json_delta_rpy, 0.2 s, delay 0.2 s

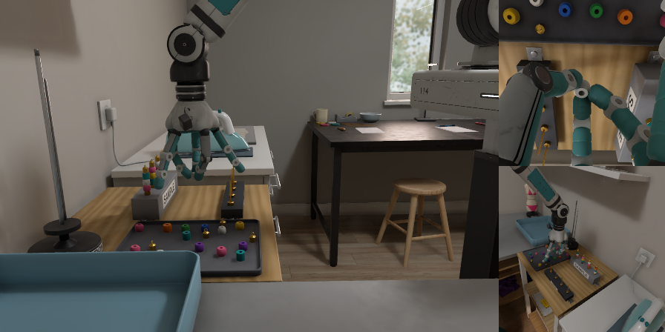R 636 -96 113, 1 0 -100, 49 -87 0, 11, tips 0 -13 146, 94 -31 143, 8 11 145, -8 11 146, -94 -31 144. Base. Camera 632 669 313, -14 -96 -24, -99 15 -2

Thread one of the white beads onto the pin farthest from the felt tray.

{"arm": {"position": {"x": -20.3, "y": -41.1, "z": 0.3}, "rotation": {"roll": -0.3, "pitch": 0.4, "yaw": 2.4}, "grip": 0.00, "index": {"index_x": -1.4, "index_y": 0.6, "index_z": 0.6}}}
